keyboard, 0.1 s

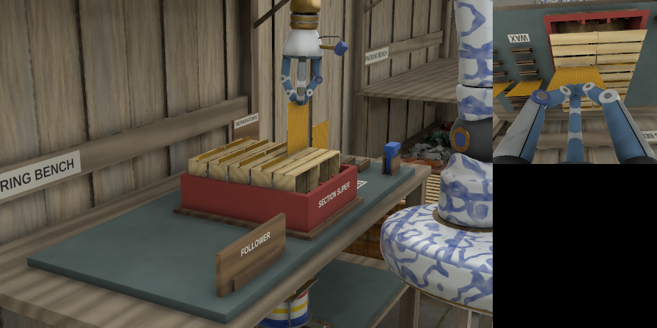R 113 257 1431, -4 100 1, -90 -3 -44, 0, tips 0 -7 147, 7 3 146, -8 5 147. Base. Camera 1373, 0 27 96, 100 1 0

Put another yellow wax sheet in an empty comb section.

> d1 f2
